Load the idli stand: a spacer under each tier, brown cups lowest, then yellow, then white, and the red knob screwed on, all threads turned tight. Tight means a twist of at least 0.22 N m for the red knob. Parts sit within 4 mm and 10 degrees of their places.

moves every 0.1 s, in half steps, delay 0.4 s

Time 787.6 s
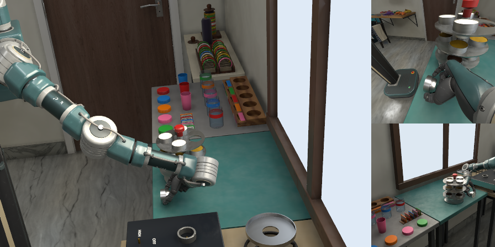C527 R464730573438579500499500600036t516511624i515580625m507544565r490542558l478541552e423661552

hold
Rr500500502
Rr500500502l500500502
hold
hold
R494498501499500494500t500497500i500503500r500500501l501499501
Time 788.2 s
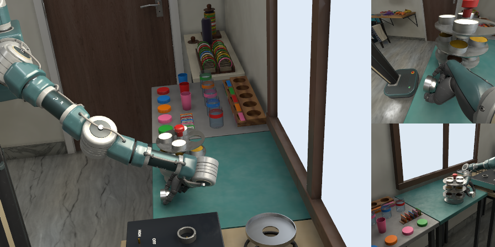C527 R464730573438579500499500600035t515512624i515582625m507543574r490540564l478540558e423661552

R494496501499500489500
R490494498500500482500
R489494501500500475500
R487494500500502466500
R488492502502502461500
R487492500501500459500
R487494500501500459500
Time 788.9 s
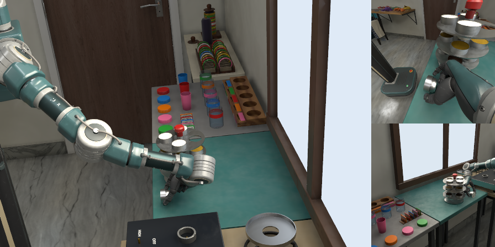C527 R463730573444583499499500600039t515509624i515584625m507543574r490540566l479539560e419662547

R488496499501500459500
R488496499501502459500
R488496499501500459500
R487498500501500459500
R487498500500500457500
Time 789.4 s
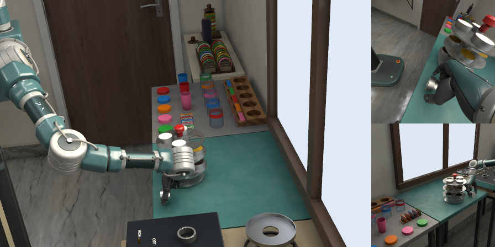C527 R462729573473596499499501600039t515509624i515584625m507543574r490540566l479539560e405659529

R487500500500502457500e463458463
R488500499500500457500e467456468
R488502499501500459500
R490502498501500459500
R488502499501502459500
